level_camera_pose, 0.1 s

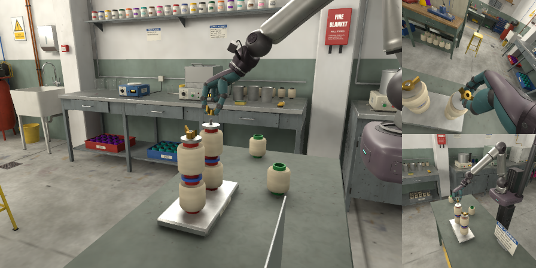R 33 170 859, -15 96 -22, -83 0 56, 15, tips 15 32 124, 24 62 126, 6 61 125, -10 43 56, -22 42 51. Base. Camera 456, 0 28 96, 100 1 0
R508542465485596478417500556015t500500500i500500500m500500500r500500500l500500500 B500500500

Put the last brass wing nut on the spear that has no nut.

R508544465484596476417500556000t503521493i498486495m500492497
